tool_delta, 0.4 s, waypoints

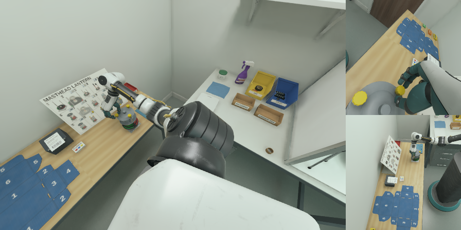R -357 583 425, 0 100 1, -63 1 -77, 24, tips 15 27 124, 23 66 126, 6 65 125, -10 41 66, -21 40 59. Base. Head -69 54. Camera 1553, 0 81 59, 100 0 0

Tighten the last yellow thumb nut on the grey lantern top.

R502500499500500466499t500500500i500500500m500500500r500500499l500499501 E500500
